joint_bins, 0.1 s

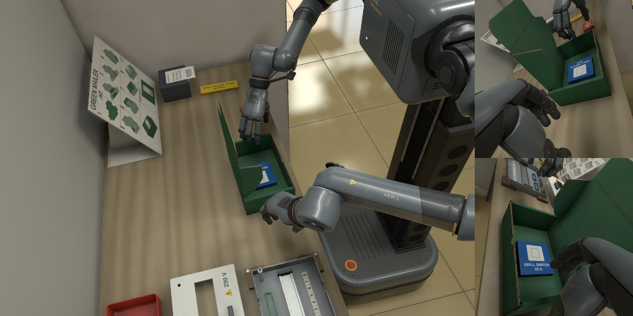R joints 8 57 -43 130 42 -53 4, 425 -112 909, 0 0 -100, 58 82 0, 77, tips 17 0 123, 28 93 125, 6 94 125, -17 94 121. L joints -3 75 -21 127 80 -45 -25, 436 242 935, 0 -4 -100, -52 85 -3, 42, tips 17 -18 123, 26 -76 125, 6 -76 125, -15 -76 121. Torso joints 752. Base. Camera 553 726 1776, -3 -65 -76, -98 19 -12

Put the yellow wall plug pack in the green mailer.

121 130 136 130 122 127 140 205 128 128 128 128 128 128 128 128 128 128 128 128 128 128 128 128 128 128 128 112 128 128 128 128 128 128 128 128 128 128 128 128 128 128 128 128
